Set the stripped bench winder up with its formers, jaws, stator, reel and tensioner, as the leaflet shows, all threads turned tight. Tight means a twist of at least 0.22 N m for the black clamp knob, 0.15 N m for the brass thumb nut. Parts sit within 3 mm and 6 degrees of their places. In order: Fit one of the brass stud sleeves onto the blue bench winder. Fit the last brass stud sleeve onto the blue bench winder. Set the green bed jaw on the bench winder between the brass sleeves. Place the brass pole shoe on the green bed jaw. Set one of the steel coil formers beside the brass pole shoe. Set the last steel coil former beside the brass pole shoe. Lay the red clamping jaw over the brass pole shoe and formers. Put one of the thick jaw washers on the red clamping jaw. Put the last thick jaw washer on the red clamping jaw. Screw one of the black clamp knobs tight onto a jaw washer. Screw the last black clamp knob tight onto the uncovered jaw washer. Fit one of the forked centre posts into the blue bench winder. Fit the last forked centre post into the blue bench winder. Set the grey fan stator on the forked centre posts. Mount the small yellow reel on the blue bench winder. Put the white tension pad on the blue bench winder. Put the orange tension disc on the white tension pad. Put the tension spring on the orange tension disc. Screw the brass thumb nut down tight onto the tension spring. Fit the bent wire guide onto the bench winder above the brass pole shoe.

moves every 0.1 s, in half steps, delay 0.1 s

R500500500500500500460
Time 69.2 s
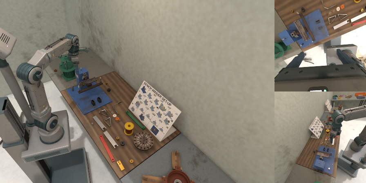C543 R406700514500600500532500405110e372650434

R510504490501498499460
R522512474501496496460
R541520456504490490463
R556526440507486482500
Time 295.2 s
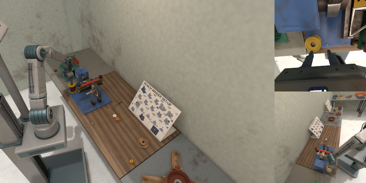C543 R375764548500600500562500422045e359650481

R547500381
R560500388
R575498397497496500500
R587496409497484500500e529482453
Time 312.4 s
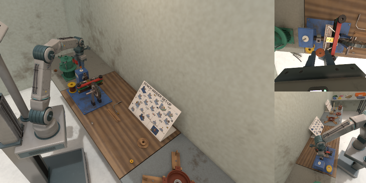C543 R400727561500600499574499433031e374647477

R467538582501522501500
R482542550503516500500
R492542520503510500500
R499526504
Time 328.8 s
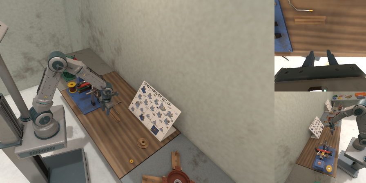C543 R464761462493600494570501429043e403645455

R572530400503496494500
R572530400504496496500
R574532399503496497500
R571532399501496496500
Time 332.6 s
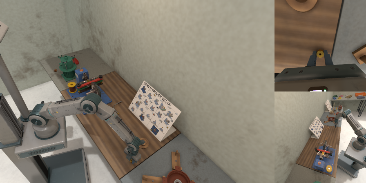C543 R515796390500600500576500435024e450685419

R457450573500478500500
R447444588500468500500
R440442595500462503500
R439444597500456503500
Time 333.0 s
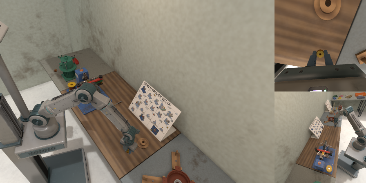C543 R507785404501600500585499447024e442671428

R439448600501454501500
R439448600500452500500
R439450600500448500500
R439450600501446501500
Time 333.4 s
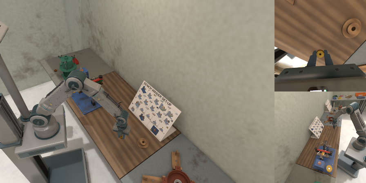C543 R493774425500600500597500478024e428657435

R439452600501444501500e435456529
R437452601500444500500e435462526
R436454603499442501500
R436454600499440501500
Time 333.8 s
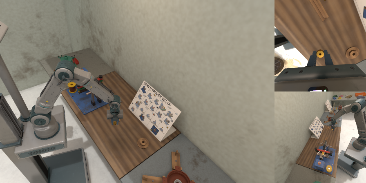C543 R478762450500600500597500524024e410645441

R439454600501440501500
R437454601501440501500
R437456601501438501500
R437456601500438500500
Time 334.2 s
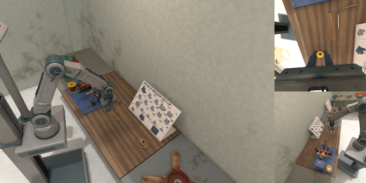C543 R465752471500600499577500564024e399641443

R437458601500440500500
R436458603501440501500
R435460601501440501500
R436460603501440501500
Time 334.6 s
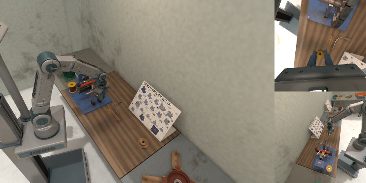C543 R453744490500600499546500589024e394639444

R433464603500442500500
R435466604500444500500
R435470604501446501500
R433472603501446501500
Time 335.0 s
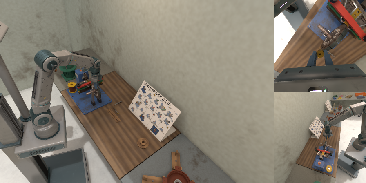C543 R439736512501600499504501600024e391639449

R432476604500448500500
R429478604500452500500e503516551
R429484604501456501500
R429490604503458500500
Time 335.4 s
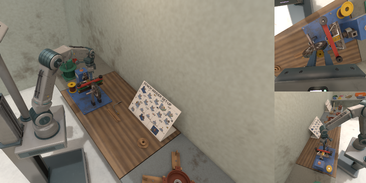C543 R424731534500600499466501594024e392642458

R429496604503462500500
R428498603500466500500
R428502603500478500500
R430508600
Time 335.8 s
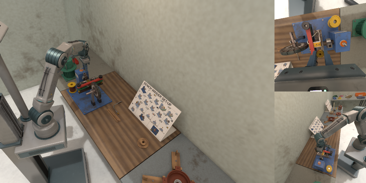C543 R408729556500600500441501581024e394649472

R440512584
R454516564
R472528537
R487536516
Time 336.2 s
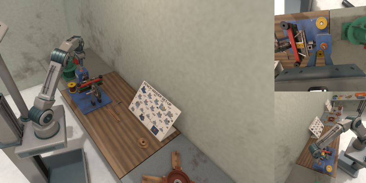C543 R395732574501600499438501578024e392659488

R499524504
hold
hold
hold
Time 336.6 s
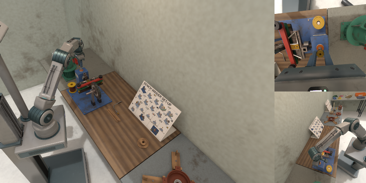C543 R394737576501600500438500578024e392661490

R501506499
R501512499
R501512499
R500510500
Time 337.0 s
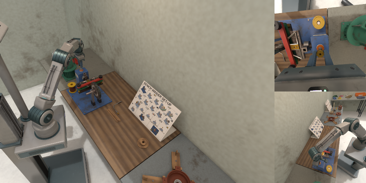C543 R394738576500600500438500578024e392661490

R500510500
R499510499
hold
R501502499
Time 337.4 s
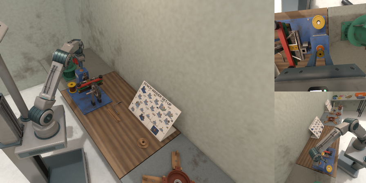C543 R394740576500600500438500578024e392662491

hold
hold
R500504500
R499506499500508500500
R500504497499546501500
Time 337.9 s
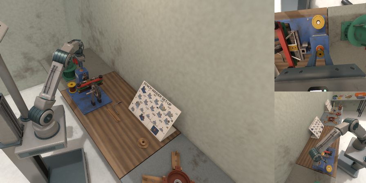C543 R394741576500600500438500578024e392662491

R500504497499586501500
R500504497500608500500
R500504497499612499500e468494505
R500504497499614499500
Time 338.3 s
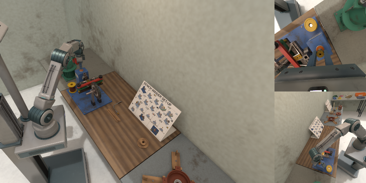C543 R394741576500600500485500599024e389661491

R500504497500614500500
R500504497499614501500
R499504499499612501500
R499504499499612499500
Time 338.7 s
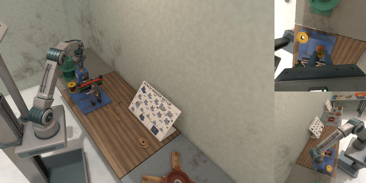C543 R394741576500600501563500578024e383660492

R500504500499614499500
R500504500499614501500
R500504500500612500500
R500504500500612500500e468502507
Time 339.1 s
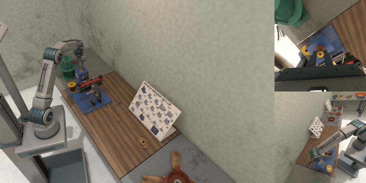C543 R394741576500600500600500507024e378660493

R500504500500614500500
R501504499500614500500
R501504499500614500500
R501504499500614500500
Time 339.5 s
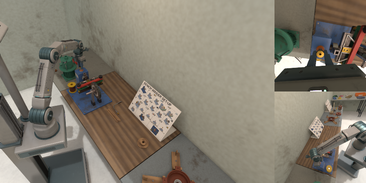C543 R394741576500600500566500425024e371660494

R501504499500614500500
R501504499499612499500
R501504499499612499500
R501504499500614500500
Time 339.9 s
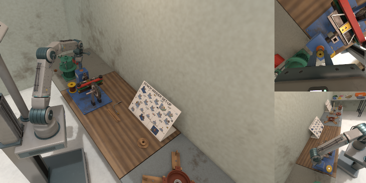C543 R394741576500600500500500400024e367661495

R501504499500614500500
R501504499500614500500e469512512
R501504499500614500500
R503504497499612501500
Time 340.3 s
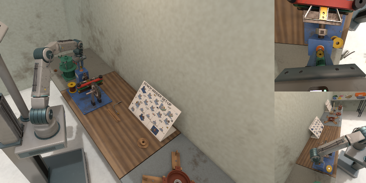C543 R394741576500600500427500432024e362663497

R503504497499612501500
R501504499499614499500
R500504497499606499500
R500504497500568500500
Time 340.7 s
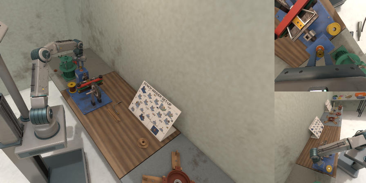C543 R394741576500600500400500508024e357665498

hold
hold
hold
R501502499499502501518
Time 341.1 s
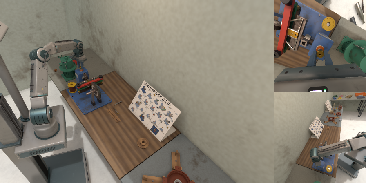C543 R394741576500600501407500536023e355666499

hold
R501502499500500500500
hold
R499498499500476500500
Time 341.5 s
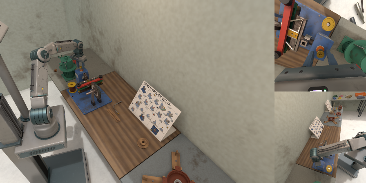C543 R394742576500600500407500537041e355666499

R500498500500434500500
R503496500500406500500
R501496499500396500500e518490493
R500498500500394500500
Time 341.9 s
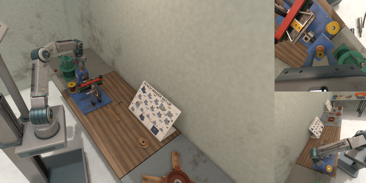C543 R394741576500600500401500488041e359664498

R500500500500392500500
R501500499500392500500
R501500499500394500500
R499498499501394501500
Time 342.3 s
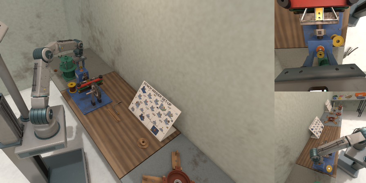C543 R394741576500600500432500427041e362663497

R499500501501394501500
R500500500500394500500
R500500500500394500500
R501498499500394500500
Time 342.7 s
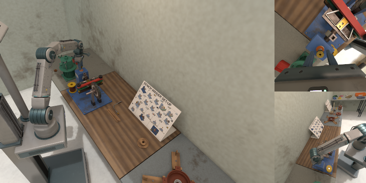C543 R394741576500600500503500400041e368661495

R501500499500394500500e517498497
R500500500500394500500
R497500500500394500500
R501498499500394500500
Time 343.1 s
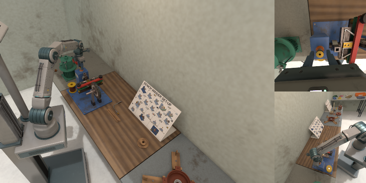C543 R394741576500600500573500431041e372660494

R501500499500392500500
R500500500500392500500
R500500500500394500500
R500498500500394500500
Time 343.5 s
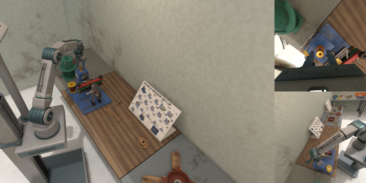C543 R394741576500600500600500503041e378660493

R501500499500394500500
R500500500500394500500
R500500500500394500500e517502497
R500500500500394500500
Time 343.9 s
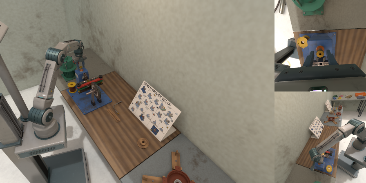C543 R394741576500600500569500573041e383660492

R499500499500394500500
R501500499500394500500
R501500499500394500500
R500500500500394500500
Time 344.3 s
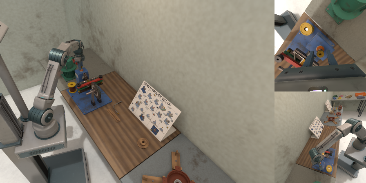C543 R394741576501600500488500599041e389661491

R500500500500392500500
R500500500500392500500
R500500500500394500500
R500500500500418500479
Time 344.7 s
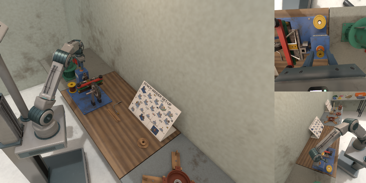C543 R394741576501600500427501568041e393662491

R501498499500460500500
hold
hold
R500498497500524500500
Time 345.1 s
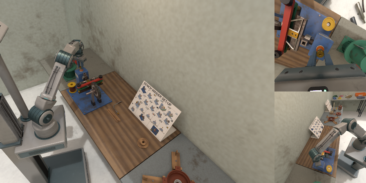C543 R394741576501600500407501537024e396663491

R500500497500564500500
R500500497500596500500e472490503
R500500497500608500500
R500500497500608500500
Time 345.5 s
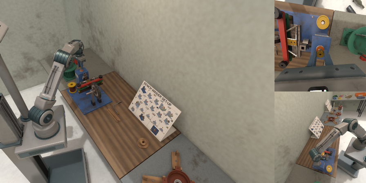C543 R394741576500600500429500570024e393662491

R500500497500608500500
R500500497500608500500
R500500497500608500500
R501500499499608501500
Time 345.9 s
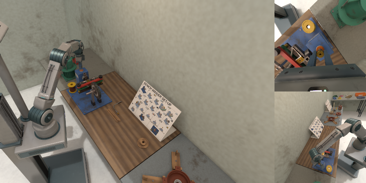C543 R394741576500600500499500600024e388661491

R501500499499608501500
R501500499499608499500
R501500499499608499500
R501500499500608500500
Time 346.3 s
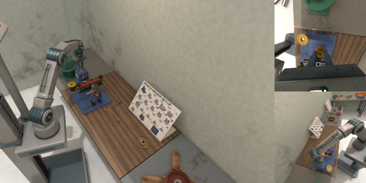C543 R394741576500600500570500571024e383660492

R501500499500606500500e469498506
R501500499499606499500
R501500499499606499500
R501500499500608500500
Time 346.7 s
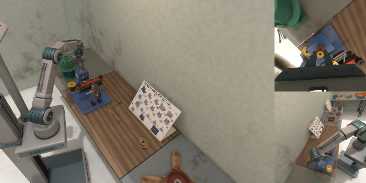C543 R394741576500600500600500500024e377660493

R501500499500608500500
R501502499500606500500
R501502499500606500500
R501502499499606499500
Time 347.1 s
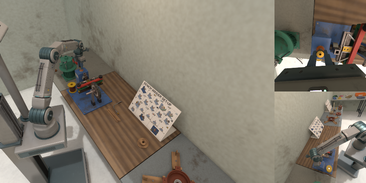C543 R394741576500600500564500423024e371660494

R501502499499606499500
R501502499500606500500
R501502499500608500500
R501502499500608500500e469510509
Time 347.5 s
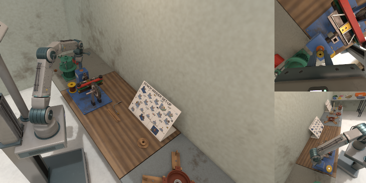C543 R394741576500600500500500400024e368661495

R501502499499606499500
R501502499499606499500
R501502499500606500500
R501502499500606500500
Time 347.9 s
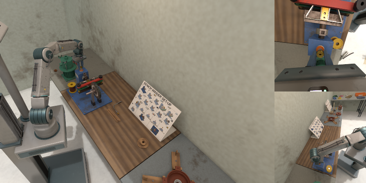C543 R394742576500600500429500429024e362663497

R501502499499606499500
R501502499499606499500
R500502497500608500500
R500502497500584500500
